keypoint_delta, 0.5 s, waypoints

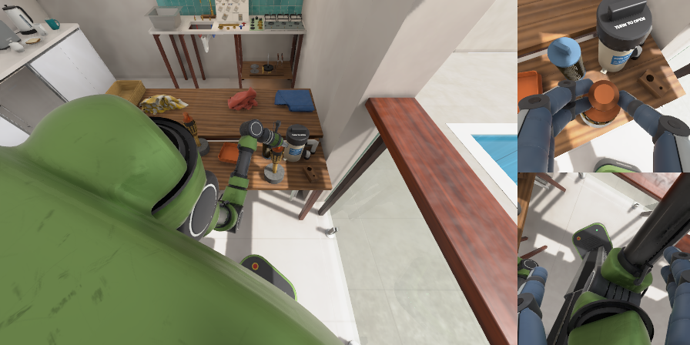R 311 129 -106, 6 100 4, 53 0 -85, 126, tips 0 -75 146, 12 74 147, -12 74 147. L 99 657 603, 30 78 55, 88 0 -47, 24, tips 0 21 145, 12 -20 146, -12 -20 146. Base. Head 40 57. Camera 1722, 0 84 54, 100 0 0

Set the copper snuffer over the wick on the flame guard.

R500500500500500500500500500 L500516500487501506513500492t500491497i500508498m500508498 B500500500
